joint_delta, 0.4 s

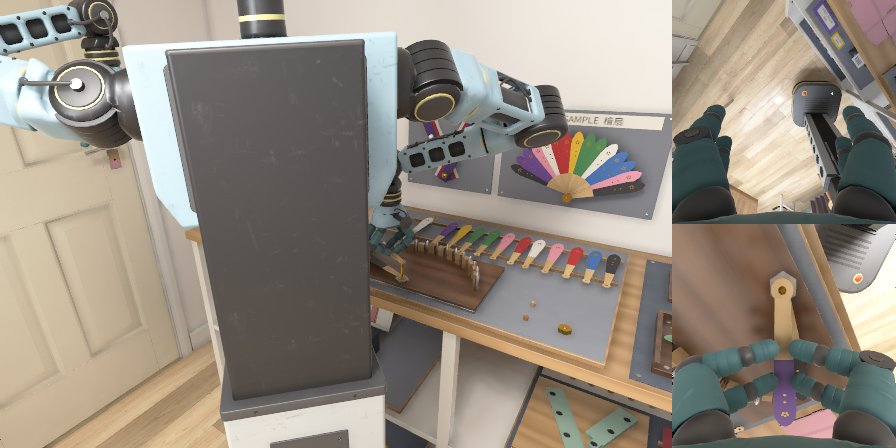R joints 43 70 -81 128 55 -72 -41, 307 -243 844, 0 0 -100, -24 97 0, 7, tips 19 -12 108, 19 11 108, -19 14 109, -19 -14 109. L joints 147 77 -125 123 -69 101 -45, 362 307 1165, 0 0 -100, 0 -100 0, 112, tips 19 66 131, 19 -66 131, -19 -66 131, -19 66 131. Torso joints 769. Base. Camera -574 8 1322, 91 -13 -40, -16 -99 -5

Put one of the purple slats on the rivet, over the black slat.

R472468482445464538497497t500501500i500499500m500499500r500501500 B500500500
